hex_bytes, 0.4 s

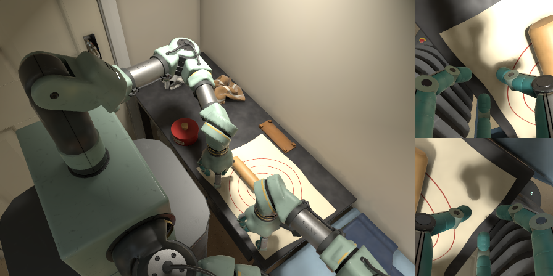R 154 850 309, 0 100 0, -83 0 -56, 38, tips 0 -27 146, 24 13 147, -23 13 146. L 41 851 493, 0 100 0, 83 0 56, 37, tips 0 27 146, 23 -13 147, -23 -13 146. Base. Camera 1732, 1 80 60, 100 -2 0

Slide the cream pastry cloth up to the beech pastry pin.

8077DD85D800800800BB480080080080080080080080080080281587A800800800BC2800800800800800800800800800800800800
